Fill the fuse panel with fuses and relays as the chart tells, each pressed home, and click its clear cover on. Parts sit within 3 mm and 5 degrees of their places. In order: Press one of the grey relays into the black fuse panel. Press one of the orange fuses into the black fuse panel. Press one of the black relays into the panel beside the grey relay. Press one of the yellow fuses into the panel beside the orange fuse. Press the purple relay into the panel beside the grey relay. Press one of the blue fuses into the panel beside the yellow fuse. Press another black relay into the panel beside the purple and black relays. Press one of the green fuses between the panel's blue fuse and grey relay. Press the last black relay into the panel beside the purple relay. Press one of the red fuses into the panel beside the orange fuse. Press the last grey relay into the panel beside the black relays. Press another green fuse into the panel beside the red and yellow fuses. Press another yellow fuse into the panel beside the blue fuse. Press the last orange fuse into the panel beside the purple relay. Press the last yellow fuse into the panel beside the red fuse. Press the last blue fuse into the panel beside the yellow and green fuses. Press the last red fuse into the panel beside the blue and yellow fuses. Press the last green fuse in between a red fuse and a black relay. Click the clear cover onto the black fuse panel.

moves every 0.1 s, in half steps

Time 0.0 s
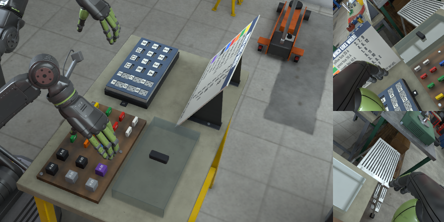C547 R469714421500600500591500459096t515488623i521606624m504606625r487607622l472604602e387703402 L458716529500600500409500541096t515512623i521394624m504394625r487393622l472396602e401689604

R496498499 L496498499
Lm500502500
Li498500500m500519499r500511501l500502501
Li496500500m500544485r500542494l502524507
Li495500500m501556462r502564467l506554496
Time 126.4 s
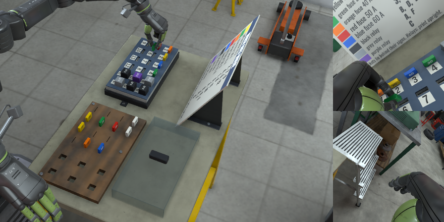C547 R442713374500600500589500455096t515488623i521606624m504606625r487607622l472604602e359709384 L506764580500600499406500535000t515464624i517445626m506455562r490457556l478458551e416736614

hold
hold
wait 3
L497496497
hold
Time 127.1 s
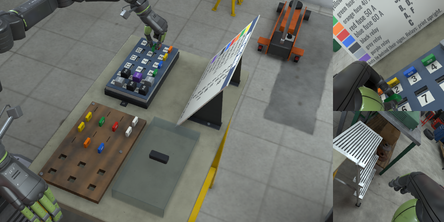C547 R442713374500600500589500455096t515488623i521606624m504606625r487607622l472604602e359709384 L506764580500600499406500535000t515464624i517445626m506455562r490457556l478458551e415736614

hold
hold
L500504500
L500512500
L498518499
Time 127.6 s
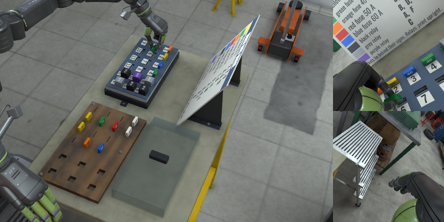C547 R442713374500600500589500455096t515488623i521606624m504606625r487607622l472604602e359709384 L506766580500600499406500535000t515464624i517445626m506455562r490457556l478458551e415736614

L498522499
L498520499
L498514499
L496510499
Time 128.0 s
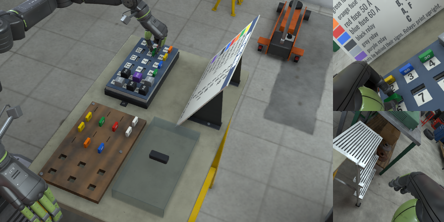C547 R442713374500600500589500455096t515488623i521606624m504606625r487607622l472604602e359709384 L506770579500600499406501535000t516464624i517445626m506455562r490457556l478458551e415736614

L497506501502500501500
hold
hold
L497508501t502486495i502516493m500500501
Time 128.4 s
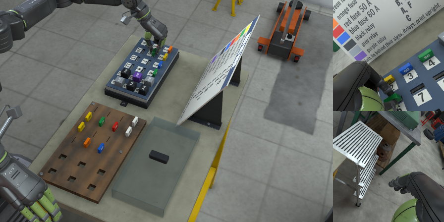C547 R442713374500600500589500455096t515488623i521606624m504606625r487607622l472604602e359709384 L506770579500600500406500535000t516464624i517446626m506455562r490457556l478458551e415736614

L496512500t504475489i505527486m500501502r500500501l501501501
L495526502t506465483i508535479
L496536505t506465482m500501500r500499500l501500500
L494538504i508535479m500500499l500499499
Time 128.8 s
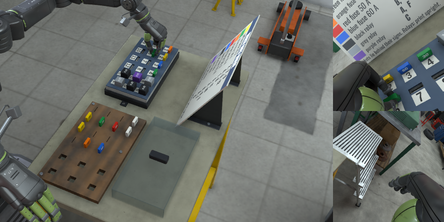C547 R442713374500600500589500455096t515488623i521606624m504606625r487607622l472604602e359709384 L506772579502600499406502535000t516463624i516447625m506456564r490457557l478459552e414737615

L495540507t504465482m500499499
Lr500500499
L496536505
L498522506
